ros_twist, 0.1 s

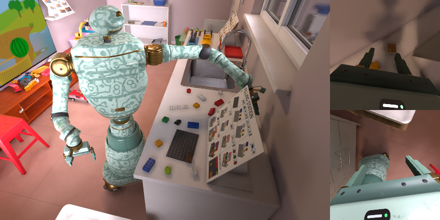R 362 -241 334, 0 0 -100, 0 -100 0, 110. L 445 720 497, 57 17 -81, 29 -96 0, 58. Base. Camera 1058 -5 1196, -73 23 -64, 29 96 1

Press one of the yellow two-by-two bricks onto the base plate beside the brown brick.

right_twist: {linear: {x: 0.000, y: 0.000, z: 0.000}, angular: {x: 0.00, y: 0.00, z: 0.00}}
right_gripper: {position: 0.110}
left_twist: {linear: {x: 0.091, y: -0.037, z: 0.000}, angular: {x: 0.00, y: 0.00, z: 0.00}}
left_gripper: {position: 0.058}
cmd_vel: {linear: {x: 0.000, y: 0.000}, angular: {z: 0.00}}
